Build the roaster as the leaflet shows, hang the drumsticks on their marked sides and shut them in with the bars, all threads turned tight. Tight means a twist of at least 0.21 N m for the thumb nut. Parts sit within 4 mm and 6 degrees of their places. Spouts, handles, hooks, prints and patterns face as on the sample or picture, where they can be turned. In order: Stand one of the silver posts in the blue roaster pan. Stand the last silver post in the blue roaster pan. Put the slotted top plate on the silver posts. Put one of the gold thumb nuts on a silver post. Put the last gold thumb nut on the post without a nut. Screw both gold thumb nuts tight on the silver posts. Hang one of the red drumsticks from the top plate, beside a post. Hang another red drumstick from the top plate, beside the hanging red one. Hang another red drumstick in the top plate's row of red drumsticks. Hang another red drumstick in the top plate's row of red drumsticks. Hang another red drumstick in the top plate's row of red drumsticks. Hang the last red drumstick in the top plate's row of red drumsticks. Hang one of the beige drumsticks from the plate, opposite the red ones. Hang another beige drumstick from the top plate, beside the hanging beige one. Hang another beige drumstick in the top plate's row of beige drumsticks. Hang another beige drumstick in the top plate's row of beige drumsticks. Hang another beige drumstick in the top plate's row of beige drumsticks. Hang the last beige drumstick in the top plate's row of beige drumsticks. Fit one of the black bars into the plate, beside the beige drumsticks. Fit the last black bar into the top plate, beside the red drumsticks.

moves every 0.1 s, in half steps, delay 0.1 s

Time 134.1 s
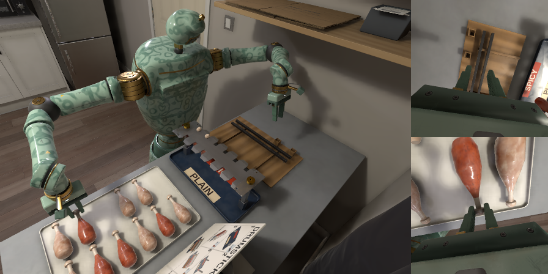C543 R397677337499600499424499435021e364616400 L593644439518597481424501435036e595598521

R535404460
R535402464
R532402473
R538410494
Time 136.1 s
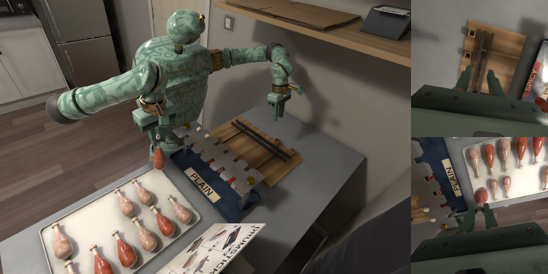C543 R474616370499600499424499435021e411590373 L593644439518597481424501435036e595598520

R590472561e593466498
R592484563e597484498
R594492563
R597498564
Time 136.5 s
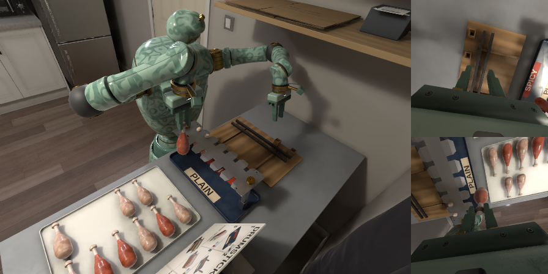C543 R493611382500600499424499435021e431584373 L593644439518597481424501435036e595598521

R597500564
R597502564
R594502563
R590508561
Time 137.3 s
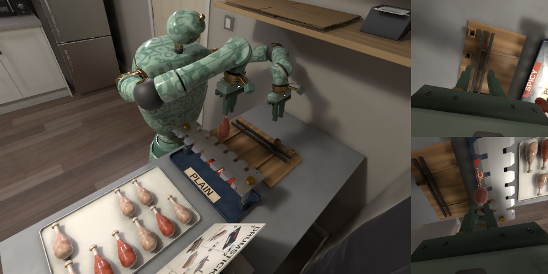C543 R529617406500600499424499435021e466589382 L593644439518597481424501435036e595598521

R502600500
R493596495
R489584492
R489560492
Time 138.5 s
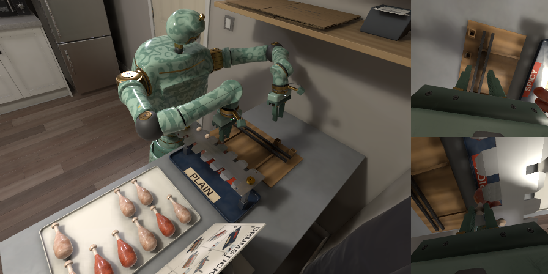C543 R526646402501600501424502436021e461608374 L593644439518597481424501435036e595598521

R467504471506500497500
R468506472
R477504481
R487502492500500500500
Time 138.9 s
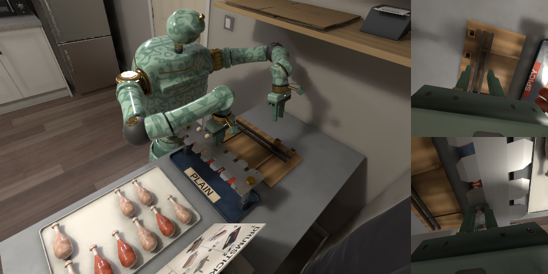C543 R520647397503600504424505436021e453610371 L593644439518597481424501435036e595598521

hold
R498500500
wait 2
R500500500500500500515
hold
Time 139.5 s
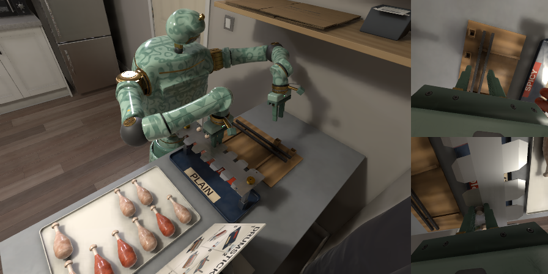C543 R519647396503600504424505436021e452610371 L593644439518597481424501435036e595598521

hold
hold
R498496500
R498486500
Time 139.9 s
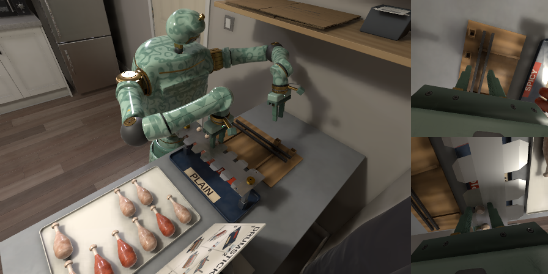C543 R519647396503600504424505436036e452610371 L593644439518597481424501435036e595598521

R493470495
R484458486
R467462471e466482491
R446474451e443490486
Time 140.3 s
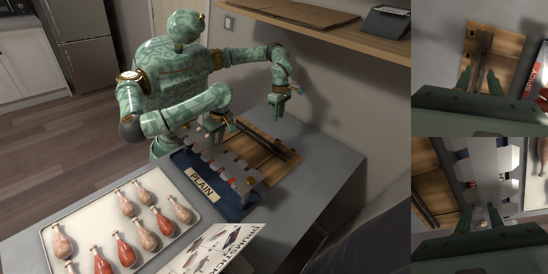C543 R517641394503600504424505436036e448606370 L593644439518597481424501435036e595598521

R430488440498500500500
R421494433
R421504433498500502500
R423512433498500502500
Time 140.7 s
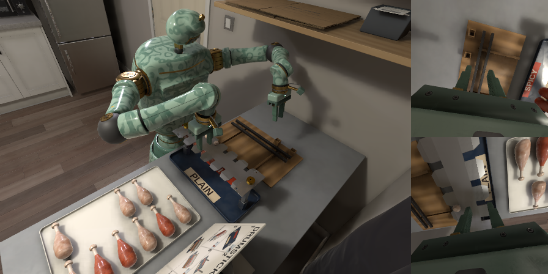C543 R500639379503600503424504436036e430605367 L593644439518597481424501435036e595598521

R425524434498500502500
R426536436498500502500
R428546438498500502500
R430550440496500503500
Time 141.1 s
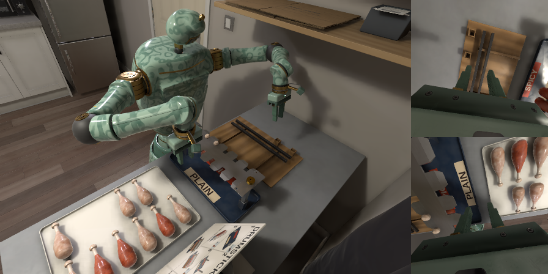C543 R486645367502600503424503435036e413608368 L593644439518597481424501435036e595598521

R432550439
R432550439
R432552439498500500500
R435554443
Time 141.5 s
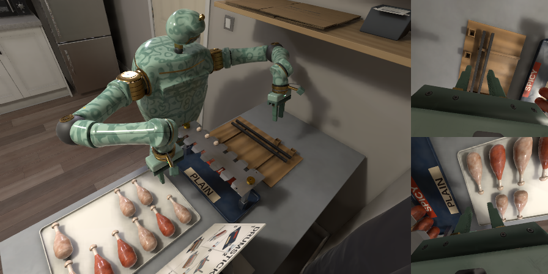C543 R469658353501600501424501435036e400613372 L593644439518597481424501435036e595598521

R445558454496500503500
R461562467
R479558483
R493544493
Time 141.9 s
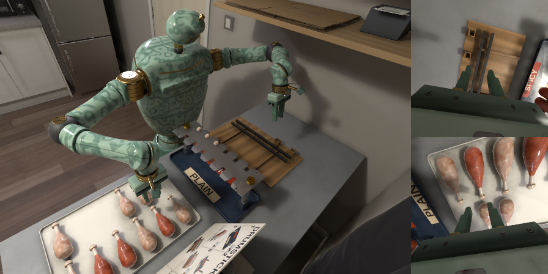C543 R460670345500600500424500435036e395616374 L593644439518597481424501435036e595598521

R498526500
hold
hold
R500498500
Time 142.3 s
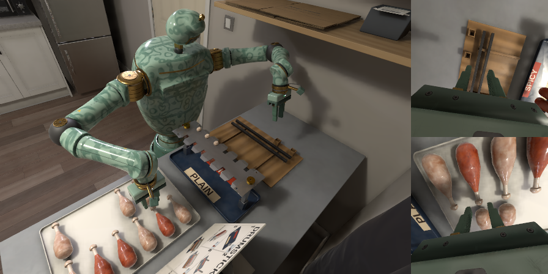C543 R460674345500600500424499435036e394618375 L593644439518597481424501435036e595598521

hold
R500506500
R500516502
R500530502
R500546502
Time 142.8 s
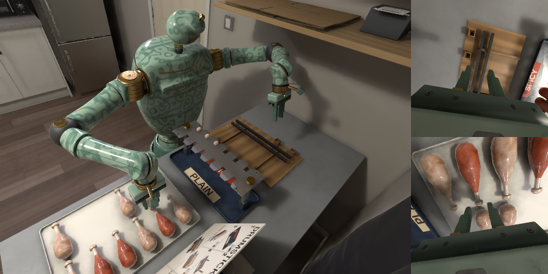C543 R460677345500600500424499435036e395619374 L593644439518597481424501435036e595598521

R500548502498498500500
R500538502
R500520500
hold
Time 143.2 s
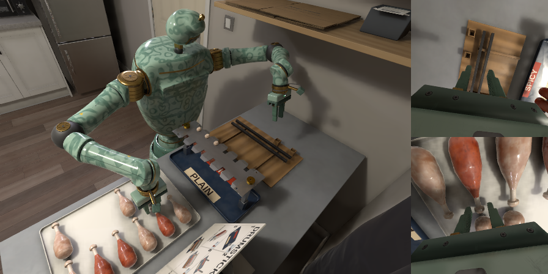C543 R460685346499600499425499434036e395621374 L593644439518597481424501435036e595598521

R498500500
hold
hold
R500498502500500500464
hold
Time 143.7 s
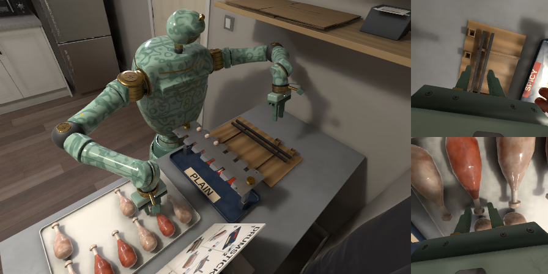C543 R460686345499600499425499434031e395621374 L593644439518597481424501435036e595598521

hold
hold
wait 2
R502484498500500500507
R503466495
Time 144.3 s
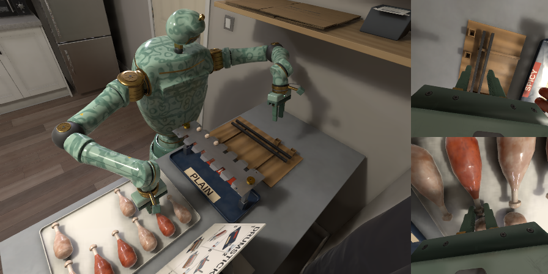C543 R461684345499600499424499434021e395621374 L593644439518597481424501435036e595598521

R508438489
R512414484
R515398482
R517394481500500500507
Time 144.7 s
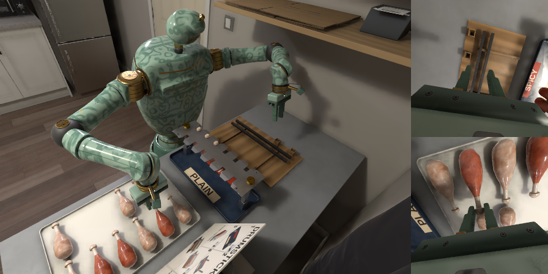C543 R463668342499600499424499435021e398616373 L593644439518597481424501435036e595598521

R516392487
R516392496
R524400513
R539410529
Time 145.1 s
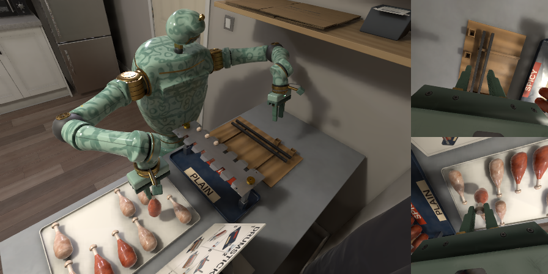C543 R467646341500600499424499435021e404608371 L593644439518597481424501435036e595598521

R553418543
R562424549
R567426553
R567426553500502500500
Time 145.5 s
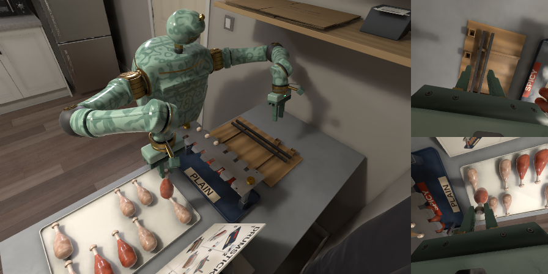C543 R482628352499600499424499435021e415599369 L593644439518597481424501435036e595598521

R567426555
R567430555e563442513
R569438556e563446517
R572450560
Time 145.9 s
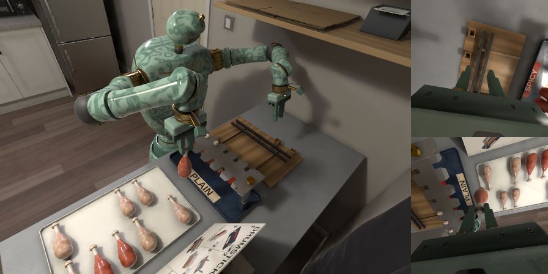C543 R497614363499600499424499436021e429587371 L593644439518597481424501435036e595598520

R578468565
R583486566
R585496568
R587500570
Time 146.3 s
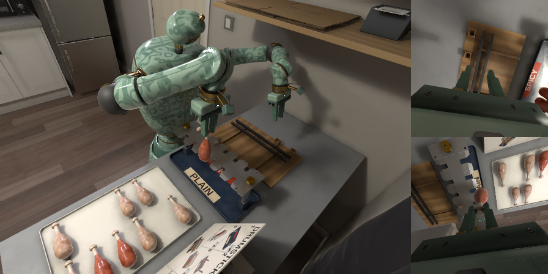C543 R515611377499600499424499436021e446583375 L593644439518597481424501435036e595598521

R588500572
R585502570
R580508565
R571520558
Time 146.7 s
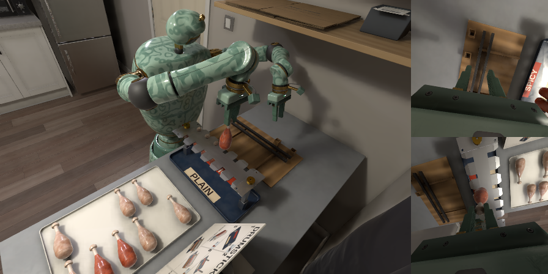C543 R531612390499600499424499435021e464582383 L593644439518597481424501435036e595598521

R553546543e553538514
R532572526e529564494
R511592506e511574478
R498596498
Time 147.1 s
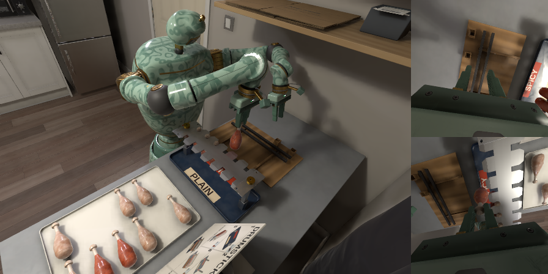C543 R539626396500600499424499435021e472593383 L593644439518597481424501435036e595598521

R491592495
R489580492
R489558492
R491536495
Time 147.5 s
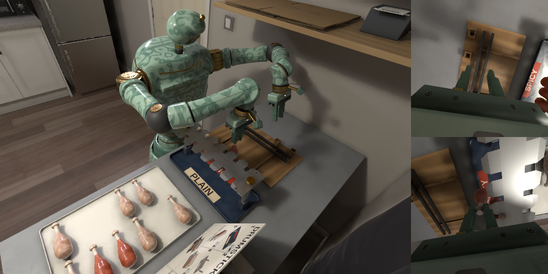C543 R537643394500600499424499435021e469606379 L593644439518597481424501435036e595598521

R496516499
hold
R498500500
hold
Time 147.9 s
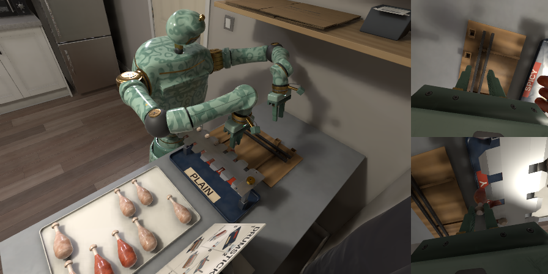C543 R537646394500600499424499435021e469607378 L593644439518597481424501435036e595598521

R498498500
R493498497502500498500
R488500490503500495500
R479502481505500495500
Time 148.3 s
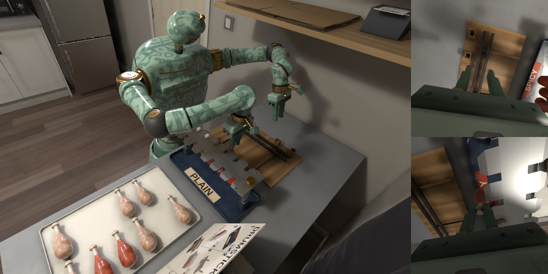C543 R536646393501600500424501435021e467608377 L593644439518597481424501435036e595598521

R470502472507500495500
R465504471
R468504472
R477504481
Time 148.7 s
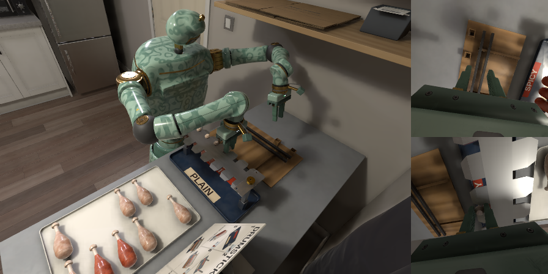C543 R529647387504600503424505435021e459611373 L593644439518597481424501435036e595598521

R489504492
hold
R498500500
hold
hold
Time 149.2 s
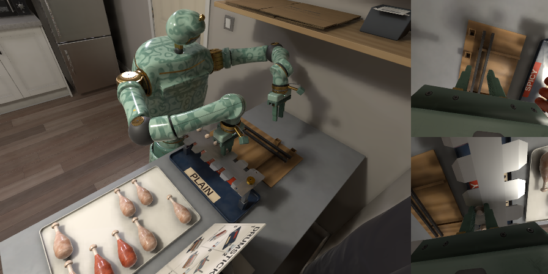C543 R528647386503600503424505435021e457611372 L593644439518597481424501435036e595598521

R498500500502500500515
hold
R498500500500500500500
hold
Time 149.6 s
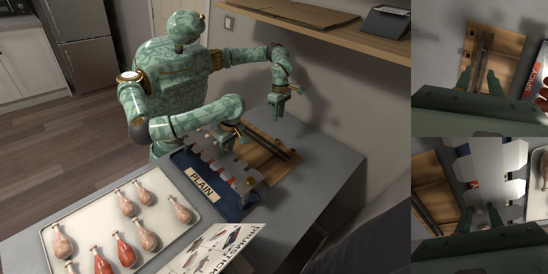C543 R528647386504600503424505435035e457611372 L593644439518597481424501435036e595598521

R498494498
R498484500
R491468495
R478456485498500500500
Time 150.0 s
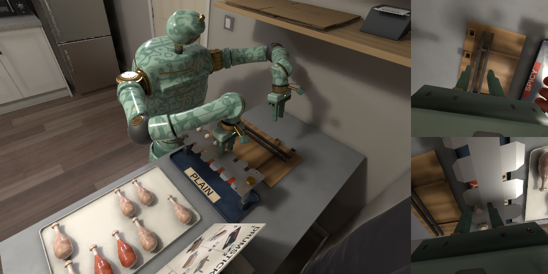C543 R527644385504600503424505435036e456609372 L593644439518597481424501435036e595598520

R455460470
R430478454
R414494442
R407500435498500502500e408504481
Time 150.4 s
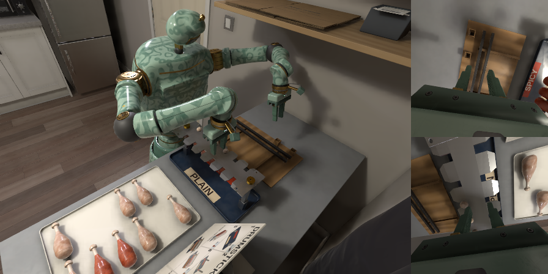C543 R511639375504600503424504435036e443605369 L593644439518597481424501435036e595598521

R405504435e409506487
R408512437
R408520437
R408526439498500502500
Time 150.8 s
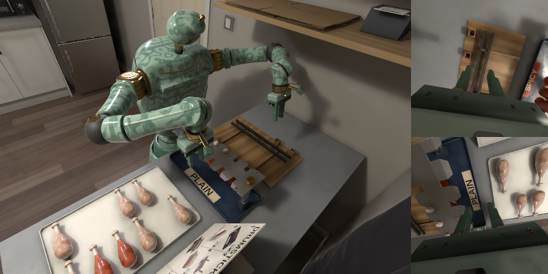C543 R491642361503600502424503435036e423607367 L593644439518597481424501435036e595598521

R408532439
R410532439
R412532438498500502500
R410532439
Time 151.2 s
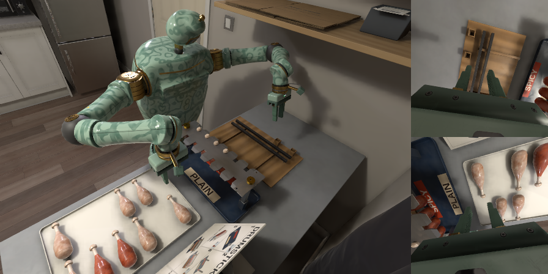C543 R472649348501600501424502435036e406610370 L593644439518597481424501435036e595598521

R410532439
R410532439
R410532439498500502500
R410532439
